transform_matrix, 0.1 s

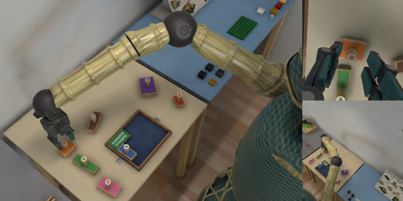R 799 260 87, -1 1 -100, -27 -96 0, 44. Camera 246 648 1170, 25 -52 -81, -90 -44 0
matrix: 0.962 -0.274 -0.009 0.799 -0.274 -0.962 0.006 0.260 -0.010 -0.004 -1.000 0.087; gripper: 0.044

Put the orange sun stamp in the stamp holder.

matrix: 0.962 -0.274 -0.008 0.799 -0.274 -0.962 0.006 0.261 -0.009 -0.004 -1.000 0.082
